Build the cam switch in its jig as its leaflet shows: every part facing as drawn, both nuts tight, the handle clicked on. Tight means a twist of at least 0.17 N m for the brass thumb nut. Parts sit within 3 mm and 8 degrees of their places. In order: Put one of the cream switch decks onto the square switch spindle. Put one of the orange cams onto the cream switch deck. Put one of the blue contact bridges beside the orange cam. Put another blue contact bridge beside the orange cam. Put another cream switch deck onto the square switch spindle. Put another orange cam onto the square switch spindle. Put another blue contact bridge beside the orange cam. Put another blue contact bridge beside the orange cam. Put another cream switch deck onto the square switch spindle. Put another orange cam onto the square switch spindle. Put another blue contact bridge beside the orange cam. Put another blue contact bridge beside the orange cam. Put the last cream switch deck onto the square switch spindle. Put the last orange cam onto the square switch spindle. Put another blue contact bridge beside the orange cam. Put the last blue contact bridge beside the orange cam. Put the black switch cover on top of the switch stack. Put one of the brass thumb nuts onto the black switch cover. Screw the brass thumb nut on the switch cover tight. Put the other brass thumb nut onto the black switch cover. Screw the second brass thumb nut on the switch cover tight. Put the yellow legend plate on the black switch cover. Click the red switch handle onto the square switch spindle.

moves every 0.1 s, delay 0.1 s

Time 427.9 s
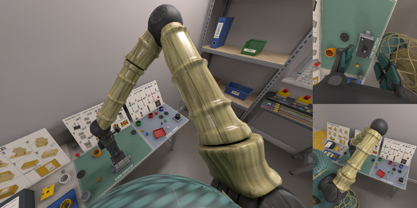C542 R431658321500600500566500425066e503511355

hold
hold
Re504503502
Re506504501
R500499500
Re507503499
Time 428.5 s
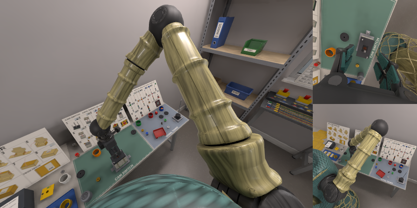C542 R431657321500600500566500425066e505511355

Re509506499
Re510507499
Re511507499
Re511508499
Re512509498
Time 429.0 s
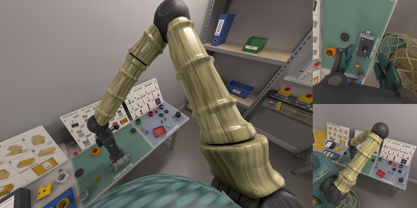C542 R431650321500600500566500425066e509507355

Re513510498
Re513511498
Re513511497
Re514512497
Re514512497
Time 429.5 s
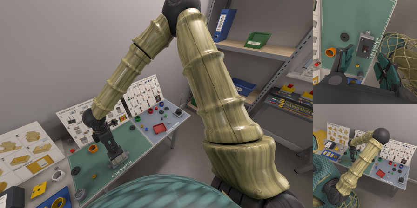C542 R431639321500600500566500425066e515502353

Re513513497
Re513513497
R499500500e513514497
Re512514497
Re512513497
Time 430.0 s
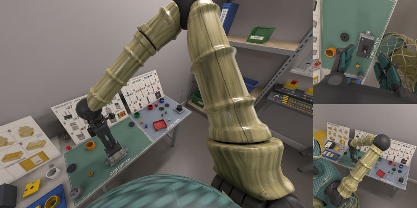C542 R431627321500600500566500425066e523497351

Re511513497
Re510512497
Re509512497
Re509511498
Re508510498
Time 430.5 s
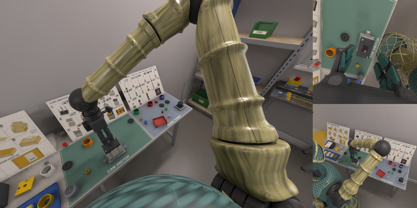C542 R431616321500600500566500425066e528493349

R500501500e507509498
Re505507498
Re504506499
hold
R500501500e503503499
